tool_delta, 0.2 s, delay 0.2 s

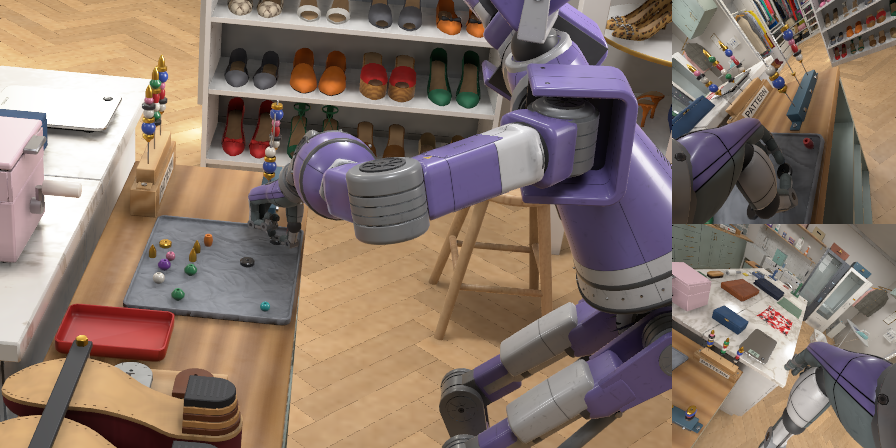R -40 459 1971, 0 100 0, -100 0 7, 96, tips 15 -12 123, 21 106 124, 4 106 125, -13 107 122. L -23 860 1592, -1 100 1, 65 2 -76, 8, tips 18 -30 107, 18 -62 108, 7 -44 70, -10 -40 62. Base. Camera 879, 4 46 89, 100 -9 0

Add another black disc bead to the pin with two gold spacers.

R500500500 L520466439500500499492t499497498i501505497m500500495r500499496 B500500500
